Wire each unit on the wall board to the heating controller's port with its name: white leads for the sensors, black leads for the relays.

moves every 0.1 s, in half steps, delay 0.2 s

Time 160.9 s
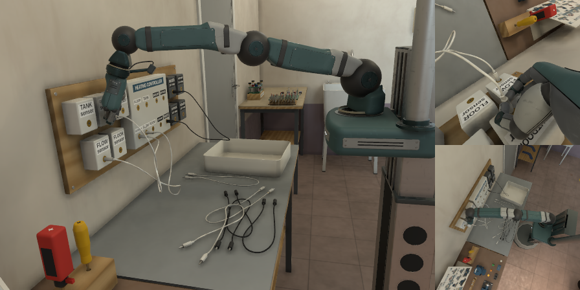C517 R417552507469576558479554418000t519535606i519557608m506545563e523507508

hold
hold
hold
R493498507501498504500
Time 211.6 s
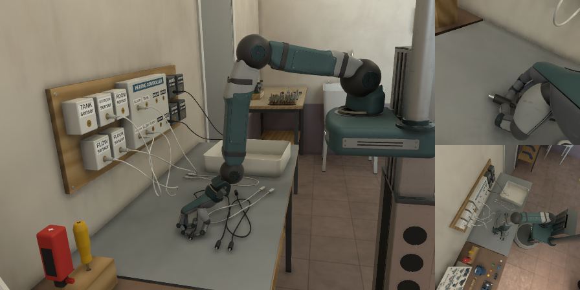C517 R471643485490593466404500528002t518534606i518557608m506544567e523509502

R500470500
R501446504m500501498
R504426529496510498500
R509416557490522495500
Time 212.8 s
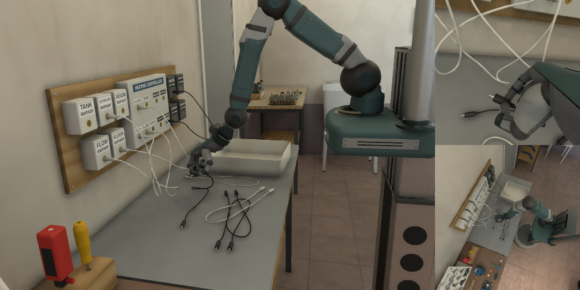C517 R476605521477587456430516570002t518534606i518557608m506545563e541475521

R517426611485544498500
R517426611485544498500
R519426610485544498500
R517426611485544498500
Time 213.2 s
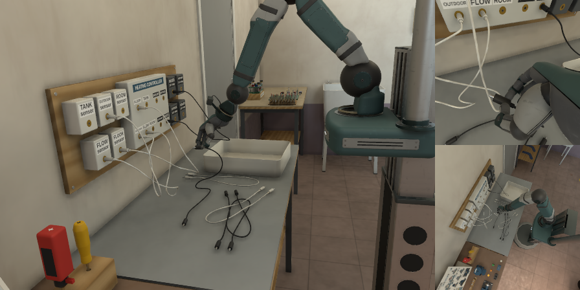C517 R479589543464582456457527586002t518534606i518557608m506545563e555464529

R517426611485544498500
R519426610486542499500
R515426611486542499500
R508428609484542501500
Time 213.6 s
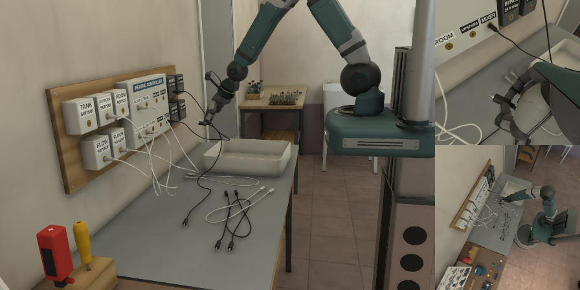C517 R483570569450578462490539592002t518534606i518557608m506545563e569457533

R477440602484540501500
R443454592484534501500
R415476570487524501500
R400494548490516501500
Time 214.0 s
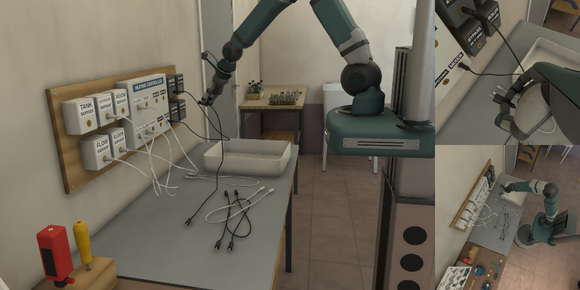C517 R477557590439573469516550585002t518534606i518557608m506545563e569459539

R402502532494508503500
R412506526497504503500
R431504519
R451502512499500501500
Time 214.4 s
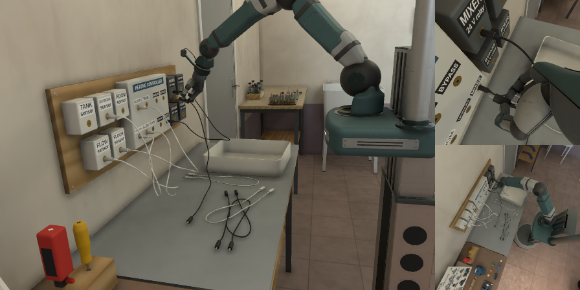C517 R459556598437571469522554581002t518534606i518557608m506545563e558467545

R474500507
R491500502
hold
hold
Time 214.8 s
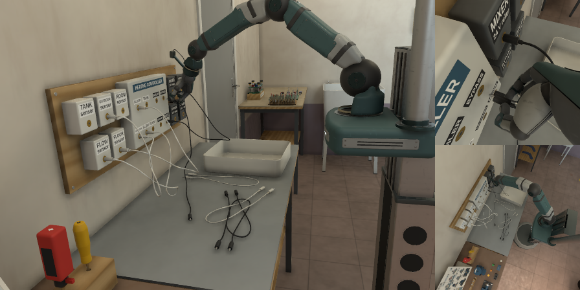C517 R450557601437571469522555580002t518534606i518557608m506545563e550475548

hold
hold
hold
R494496503497500497500
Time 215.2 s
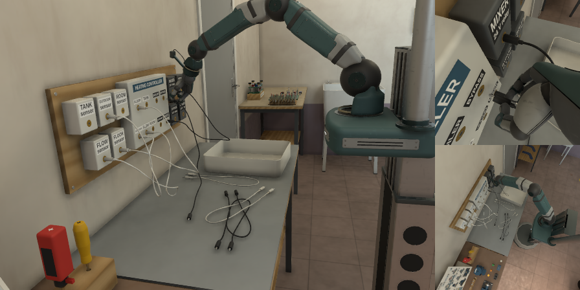C517 R450557600436570469522555580002t518534606i518557608m506545563e551475548

R487492504495502494500
R486496505495502494500
R487498504
R489496502
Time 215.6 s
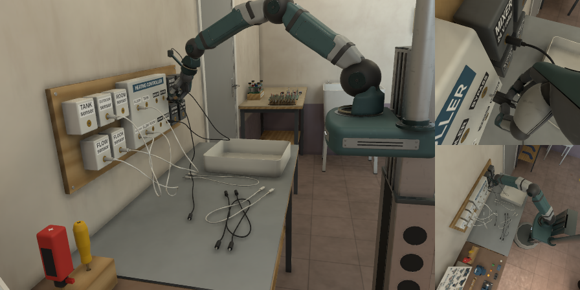C517 R448556601438571468524557579002t518534606i518557608m506545563e549477549

R491496502501500501500
R494494503502506511500
R499492501503514519500
R499490501503518524500
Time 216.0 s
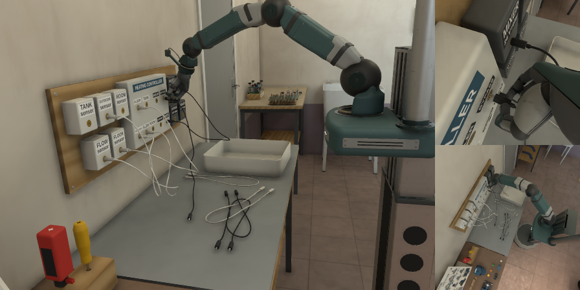C517 R446555602436570469524557579002t518534606i518557608m506545563e548478549

R499494501502518523500
R499496501501506507500
R497498503500494492500
R497500503500492492500
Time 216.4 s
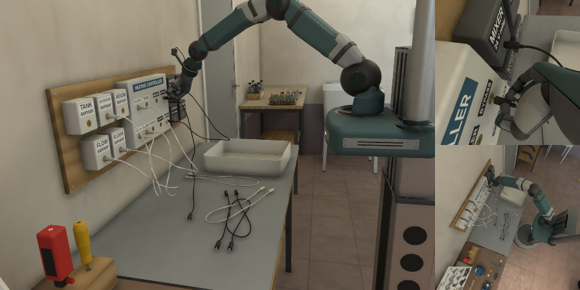C517 R446554602424561477524559577002t518534606i518558608m506545563e551475547

hold
hold
R497500500499500499500
hold
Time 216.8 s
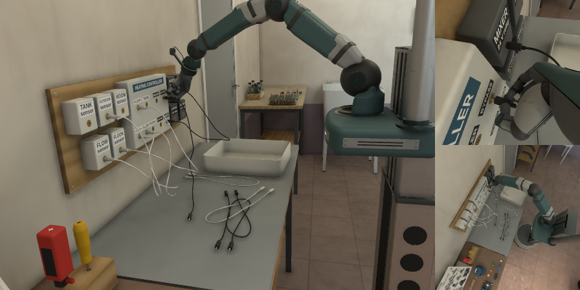C517 R446554602428564474524558578002t518534606i518558608m506545563e550475548

hold
R497500500t501509495i502490494
Rt502517490i504483489m500500501
R493500501t503525483i506475481
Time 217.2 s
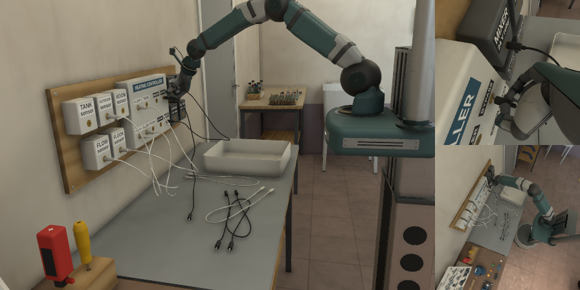C517 R446554602428564474524558577002t518534606i518558608m506545563e550476548

R489500502t503526482i506475480
R483498502i507474479
R481498503t504526482m500500499
R479500503
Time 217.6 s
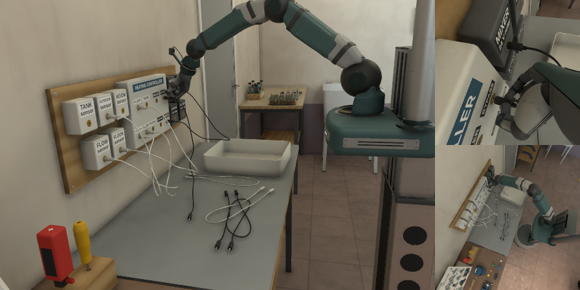C517 R445554603428564474525559577001t517535606i518558609m506545564e549477548

R480498502
R481496503
R477498505501498501500
R476498506
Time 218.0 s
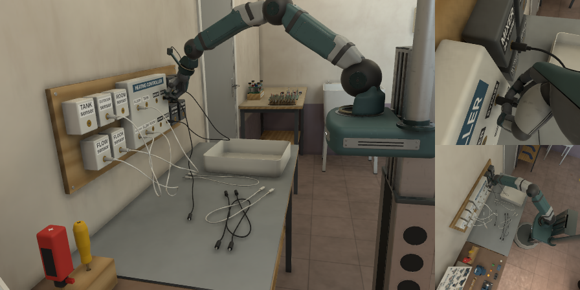C517 R443554603428565474525559577001t515536605i518558609m506545563e548478549

R477498505
hold
hold
hold
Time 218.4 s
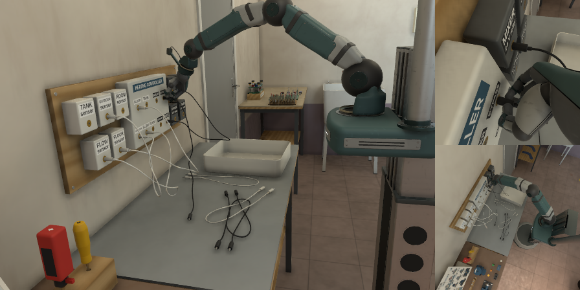C517 R443554603428564474525559577001t514536605i518559609m506545563e548479549

R490498501
R499498499t505519488i505478484
R500498497t502507497i502491496
Rt500499500i500501500
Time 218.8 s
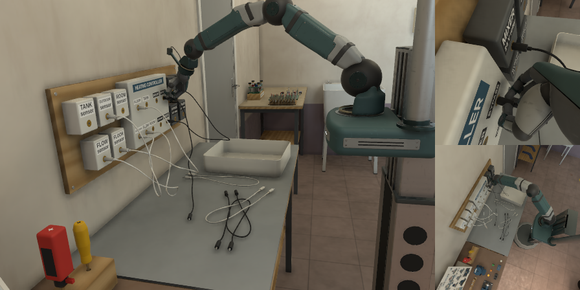C517 R443554603428564474524559577001t514536605i518559610m506545563e548478548

R497498497500500500500t499496501i499503500
Rt499494501i499505499
Rt501490502i499509498m500499505
Rt502494501i499508498m500498507
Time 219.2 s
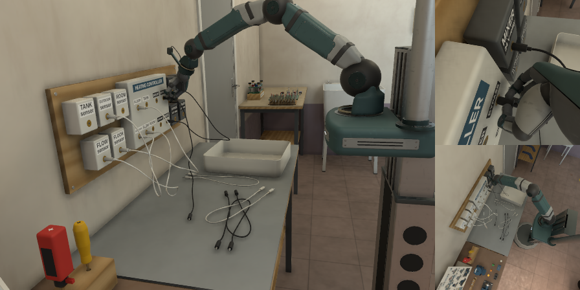C517 R443553603428564474524559577004t514534606i518561610m506545563e548477548

Rt503497500i500504499m500498508
R504498502t502501499i500499499m500500506
R518486505500502500500i500497500m500501504
R539470508500504500500m500501503
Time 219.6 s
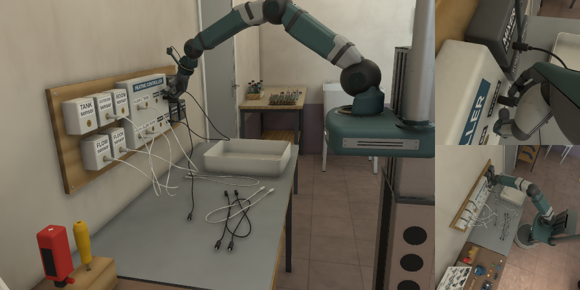C517 R443553603428564474524559577014t516527607i517569608m506542570e548477548

R568462498500504500500i500499500
R587466483500504500500
R597482464503496497500
R592504446507486493500
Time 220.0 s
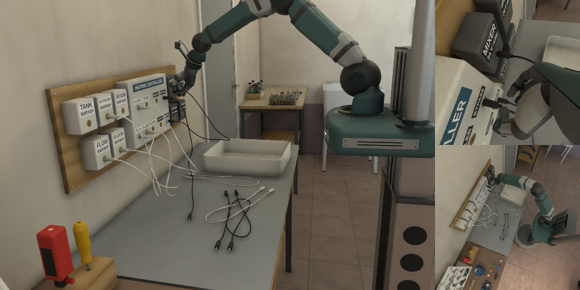C517 R454547603427564476526558577012t517528606i517566608m506543574e555471546

R566538429512468489500
R538568417518454487500
R518584413522446485500
R510586413522442485500
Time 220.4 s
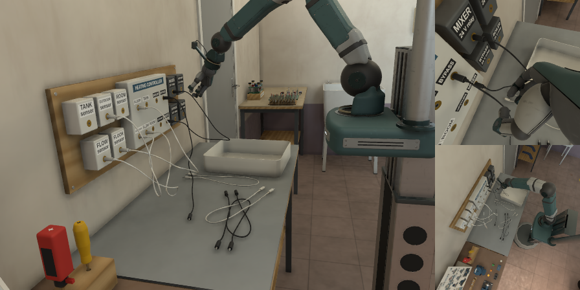C517 R471551590434569470516551584012t517528606i517566608m506543574e568459538

R507584413522442485500
R507584413522442488500
R505576420520448490500
R505566431516454491500
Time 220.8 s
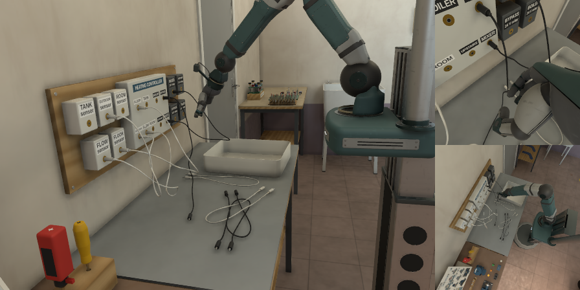C517 R474570571458581460482536591012t517528606i517566608m506543574e564460536

R504548448513466494500
R502532463507476496500
R501516480503488497500
hold
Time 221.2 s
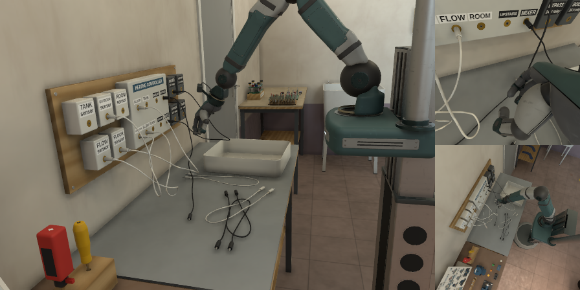C517 R476583558475588459456527586012t517528606i517566608m506543574e558463534

R499500499
hold
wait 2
R502518485504492504500
R503538465510482508500
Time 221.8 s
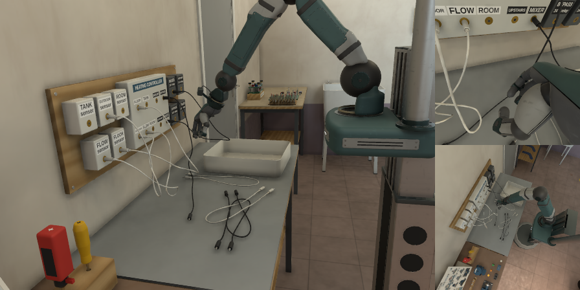C517 R476585556477588459454527585012t517528606i517566608m506543574e557464534

R504558448515474511500
R506572438518468514500
R508578431520466517500
R506580427520464517500
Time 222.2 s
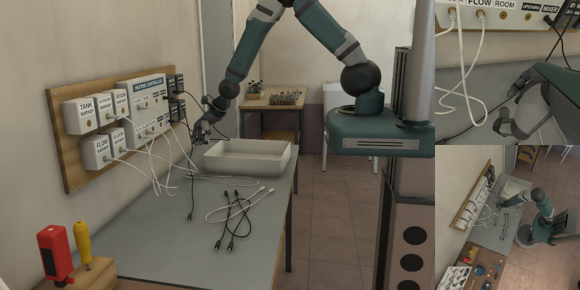C517 R477592550478590462443519580012t517528606i517566608m506543574e553467533

R506582424520464517500
R508582425522466518500
R506576432519468518500
R506564441516474515500
